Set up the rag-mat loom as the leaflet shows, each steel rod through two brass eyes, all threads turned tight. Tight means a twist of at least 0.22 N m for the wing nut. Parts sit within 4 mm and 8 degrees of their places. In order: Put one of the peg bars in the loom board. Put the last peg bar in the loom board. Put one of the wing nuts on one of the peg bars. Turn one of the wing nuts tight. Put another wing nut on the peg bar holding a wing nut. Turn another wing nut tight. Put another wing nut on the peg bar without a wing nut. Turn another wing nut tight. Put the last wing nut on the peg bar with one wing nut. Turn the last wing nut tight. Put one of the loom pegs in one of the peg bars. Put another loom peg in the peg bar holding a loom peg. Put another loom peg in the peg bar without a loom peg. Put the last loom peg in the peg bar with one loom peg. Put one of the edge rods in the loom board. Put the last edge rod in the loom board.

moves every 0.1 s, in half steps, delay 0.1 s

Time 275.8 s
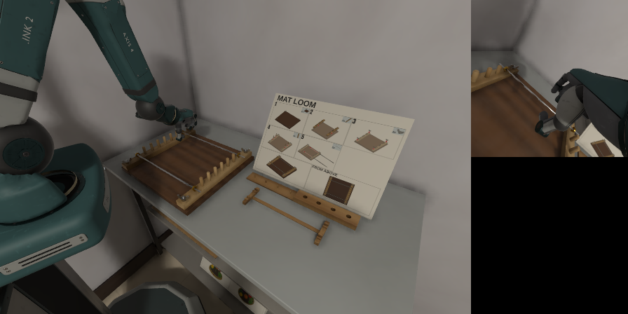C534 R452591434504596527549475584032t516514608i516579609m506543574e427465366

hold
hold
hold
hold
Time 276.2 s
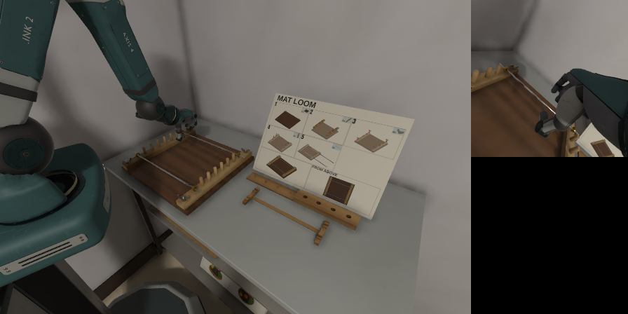C534 R452591434504596527549475584032t516514608i516579609m506543574e427465366

done
